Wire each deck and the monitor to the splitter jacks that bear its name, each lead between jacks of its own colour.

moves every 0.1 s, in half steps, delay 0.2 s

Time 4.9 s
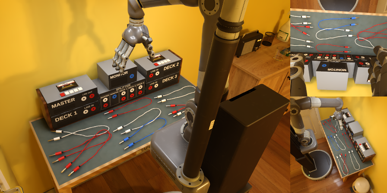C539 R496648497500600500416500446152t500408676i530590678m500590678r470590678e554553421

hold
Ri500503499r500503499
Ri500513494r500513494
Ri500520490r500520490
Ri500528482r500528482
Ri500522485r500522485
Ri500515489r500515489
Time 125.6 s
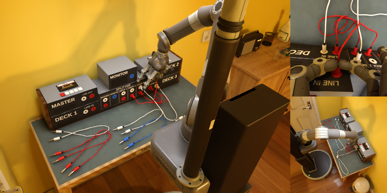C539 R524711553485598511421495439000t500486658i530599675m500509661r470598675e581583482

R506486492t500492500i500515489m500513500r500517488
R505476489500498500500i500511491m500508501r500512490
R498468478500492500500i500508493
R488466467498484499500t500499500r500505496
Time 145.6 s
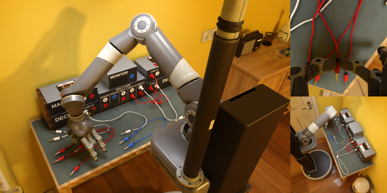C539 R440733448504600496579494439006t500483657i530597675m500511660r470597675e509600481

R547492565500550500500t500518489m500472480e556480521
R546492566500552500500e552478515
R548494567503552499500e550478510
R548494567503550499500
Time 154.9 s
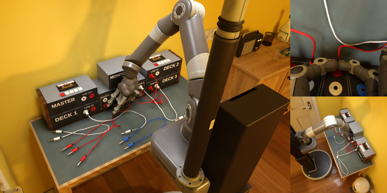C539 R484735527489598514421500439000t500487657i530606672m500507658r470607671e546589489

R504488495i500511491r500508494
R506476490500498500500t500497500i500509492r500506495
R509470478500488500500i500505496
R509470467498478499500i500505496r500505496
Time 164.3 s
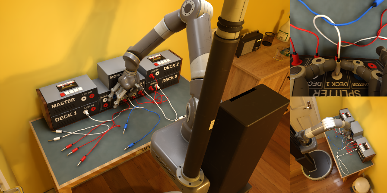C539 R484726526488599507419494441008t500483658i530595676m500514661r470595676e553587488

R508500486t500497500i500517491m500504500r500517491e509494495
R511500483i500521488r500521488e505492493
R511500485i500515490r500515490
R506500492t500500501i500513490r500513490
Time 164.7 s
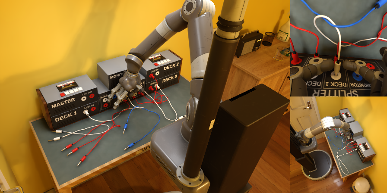C539 R486726525485598511421494439018t500478657i530608669m500520660r470608669e555584486

hold
R501500498
Ri500503498
Rt500504500m500496500r500502499
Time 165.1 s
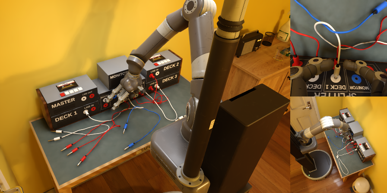C539 R487726523485598511421495439019t500478658i530623659m500520660r470623659e555583485

R499500502t500505500m500495500
Rt500505500m500495500
Rt500504500m500495500
Rt500503500m500495500
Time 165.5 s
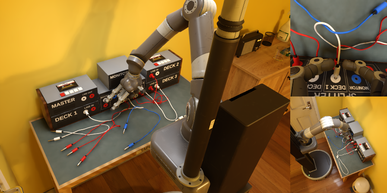C539 R487726523485598511421495439014t500480658i530624658m500517660r470625656e555583485

Rt500503500m500495500
Rt500504500m500495500
Rt500504500m500495500
Rt500505500
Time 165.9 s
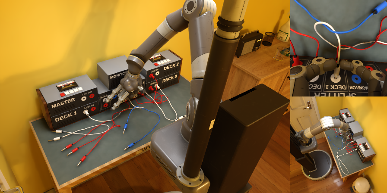C539 R487726523485598511421494439004t500484658i530623659m500512660r470624658e555584486

Rt500505500
R499500502t500502498m500497498
Rt500504497i500499501m500492496r500498502
R497500503t500506496i500494505m500489494r500493505
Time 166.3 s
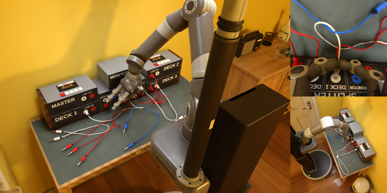C539 R487726523485598511421495439000t500488659i530623659m500509661r470624658e555584486

Rt500506496i500491508r500490508
R496500505i500491507
R494500510i500492506r500492506
R491500516i500494504r500492505
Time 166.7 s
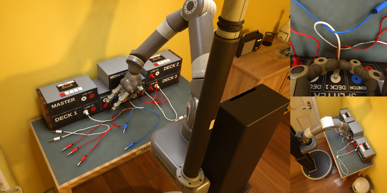C539 R487726523485598511421494439000t500488659i530617664m500508661r470616664e555584486

R487498521i500497502r500492505
R482496527r500492505
R481496531r500492505
R484498524
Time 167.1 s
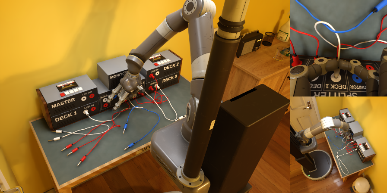C539 R485726525485598511421494439000t500488659i530606672m500508661r470607670e554585487

R486496523
hold
R491498516
R494500510
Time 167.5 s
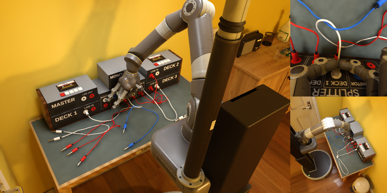C539 R484726527485598510421494439000t500487659i530606672m500509661r470600674e554586488

R497500507
R498500504
hold
R498500504
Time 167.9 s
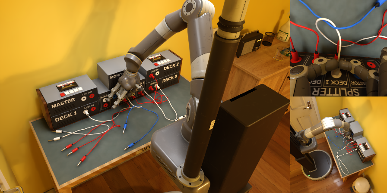C539 R484726527485598511421494439000t500487659i530606672m500509661r470600674e554586488

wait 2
R501500503t500505496i500505497m500491495r500502499
R502500501t500498498i500505496m500501498r500511493
R503500499t500491499i500512491m500511499r500515491
R503498497t500488501m500514500r500521484
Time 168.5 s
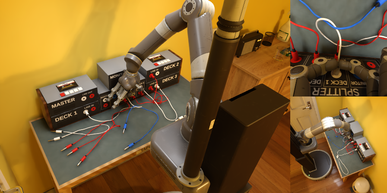C539 R484726527485598511421494439000t500487659i530607671m500509661r470601674e554586487

R507488494t500489500i500512491m500514501r500516487
R510476491t500494500i500510492m500507501
R520466489500494500500r500505496
R536462487498490499500
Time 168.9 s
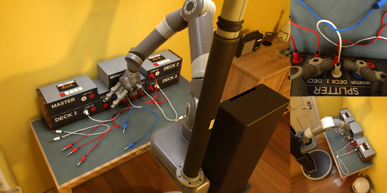C539 R486723526485598511421495439024t500476658i530621660m500523660r470623658e556583485

R560472486497482497500
R580482485495474496500
R593486484495466496500
R605488482493464495500
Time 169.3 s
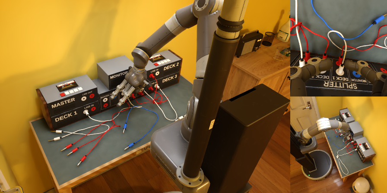C539 R498717522485599508430495428025t500475658i530624657m500523660r470625657e568579480

R607498481493462495500
R606510483495462496500e579510481
R605522482496464494500e571514486
R605530480495464491500e559516487
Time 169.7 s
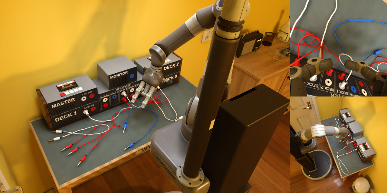C539 R521716518487599500454494411025t500475658i530624657m500523660r470625657e586578475

R605532482497464492500
R603532482497464492500
R605532482499464493500
R603532482499464493500
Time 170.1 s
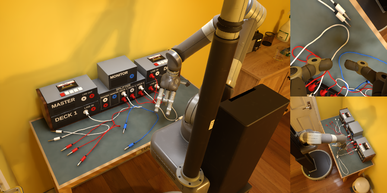C539 R544723514493600495480494402025t500475658i530624657m500523660r470625657e599582471

R591528483499468493500
R577524486499474493500
R556518490500480494500
R539510494500486496500
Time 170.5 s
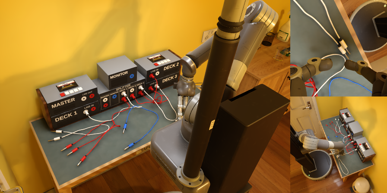C539 R565729510498600493505493400025t500475658i530624657m500523660r470625657e607584467

R520504498
hold
R500500500
hold
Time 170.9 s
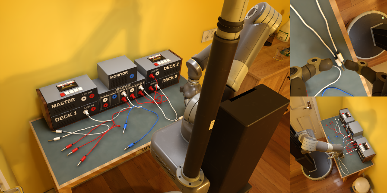C539 R571731509500600493511493401025t500475658i530624657m500523660r470625657e608584466

R502502501500498500500
R511510505500494500500
R522518509500490500500
R535526514500486500500
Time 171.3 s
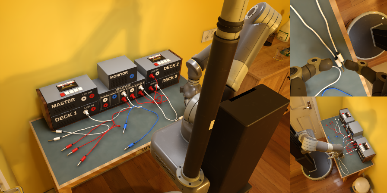C539 R572732510501600493513493401025t500475658i530624657m500523660r470625657e609585467

R541532515501484498500
R540536514501484498500
R533540514500488500500
R517540507502492501500e517532518
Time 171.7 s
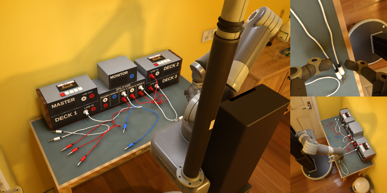C539 R580739513502600493524493403025t500475658i530624657m500523660r470625657e613590470

R499534497e505524519
R484520487501500498500e491508516
R473506480
R472500480
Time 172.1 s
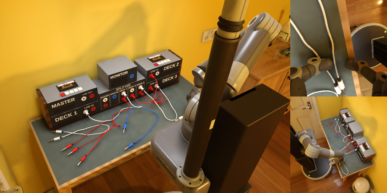C539 R581746513502600493528493404025t500475658i530624657m500523660r470625657e614595473

R473500482
R474500485
R475500488
R476500490
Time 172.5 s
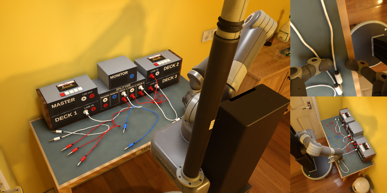C539 R575746509502600493528493404025t500475658i530624657m500523660r470625657e611594475

R477500493
R483500495
R486500497
R493500497
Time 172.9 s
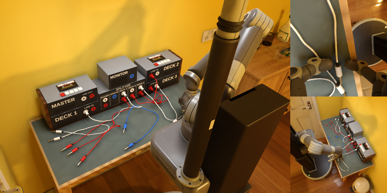C539 R570746507502600493528493404025t500475658i530624657m500523660r470625657e608593477

Rt500499500
hold
hold
hold
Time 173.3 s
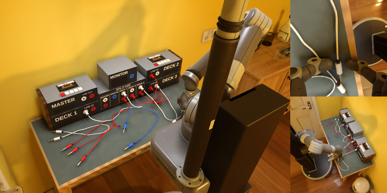C539 R569746507502600493528493404025t500475658i530624657m500523660r470625657e607593477

R493502497t500505501m500495500
R490502494t500505500
R492502494t500505500m500495500
Rt500504500m500495500
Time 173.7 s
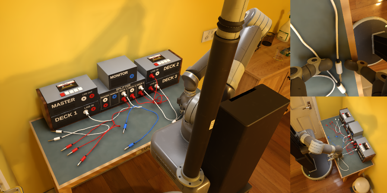C539 R568746506502600493528493404020t500477658i530624657m500520660r470625657e607593477

Rt500503500m500495500
Rt500503500m500495500
Rt500504500m500495500
Rt500504500m500498500
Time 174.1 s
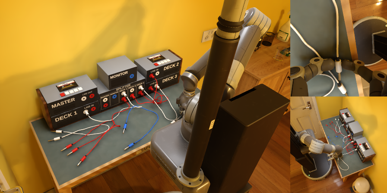C539 R567746506502600494528493404011t500480658i530624657m500514660r470625657e606593478

Rt500503498m500494497r500499501
Rt500510494i500497503m500482489r500494505
Rt500517489i500493506m500473481r500493506
Rt500518489i500491508m500472480r500493506
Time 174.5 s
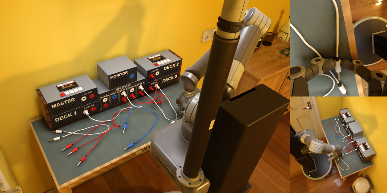C539 R567746506502600493528493404007t500482658i530624658m500512660r470623658e606593478

Ri500492507r500492506
Ri500492506r500492506
Ri500492505m500472481r500492506
Rt500518490i500494504r500492505
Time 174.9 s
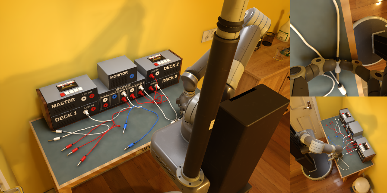C539 R567746506502600493528493404005t500483657i530614666m500511659r470614666e606593478

Ri500493504r500492505
Ri500492505m500472480
Rt500518489r500493504
Ri500494503m500471480
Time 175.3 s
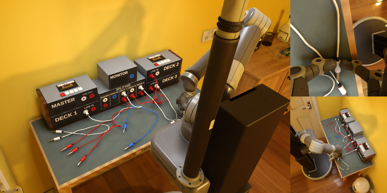C539 R567746506502600493528493404005t500483657i530607671m500511660r470606671e606593478

R500498500
R500492500
R500482500i500497501r500498501
R499470502500502500500e506484481
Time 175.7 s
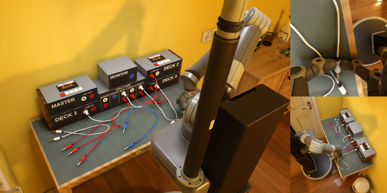C539 R567745506502600493528493404005t500483657i530599674m500511660r470600674e606592477

R497458507500508500500i500496501r500498501e506478474
R491452516500514500500
R482450529500524500500
R472450542500534500500
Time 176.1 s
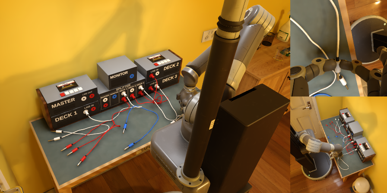C539 R567737508502600493522493403005t500483657i530595676m500511660r470598675e607587472

R467448554500542500500
R463446558500548500500
R461444558500550500500
R462444560502550501500
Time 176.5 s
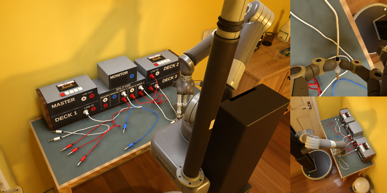C539 R559725519500600493491493401005t500483657i530595676m500511660r470598675e602583471

R462444560502550501500e479492504
R462444560500548500500
R463444558500548500500
R461448559502550501500
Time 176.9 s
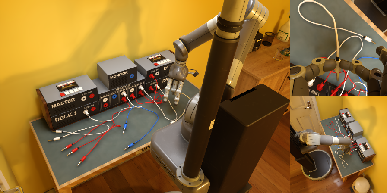C539 R551712532497600494454494412005t500483657i530595676m500511660r470598675e596581473

R460466561503552499500
R461488564501550498500
R465512555500538500500
R473528539502524501500
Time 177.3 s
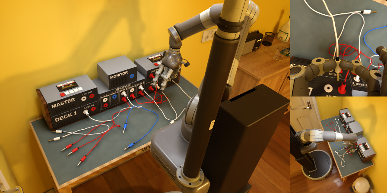C539 R542704546496600496423494436004t500483657i530595676m500511660r470598675e588582478

R484528524502510501500
R490522513502502501500
R495512507
hold
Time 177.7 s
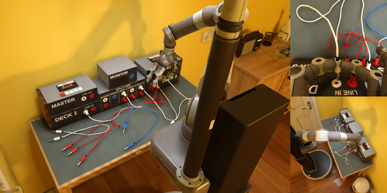C539 R537710552495600496416494446004t500483657i530595676m500511660r470598675e585587484

hold
hold
hold
R499500502
R498502506
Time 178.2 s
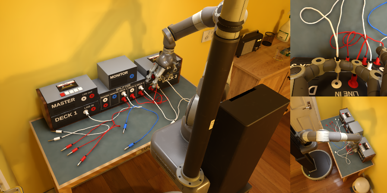C539 R537710552495600497416494445004t500483657i530595676m500511660r470598675e585587484

R496504509
R495504511
R495502511
R496502509
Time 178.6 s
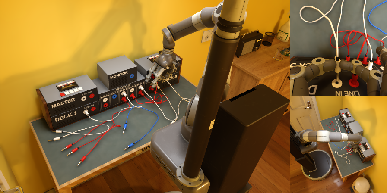C539 R537711554495600497416494445004t500483657i530595676m500511660r470598675e585588485

R496502509
R494500508
R494498508
R494500508
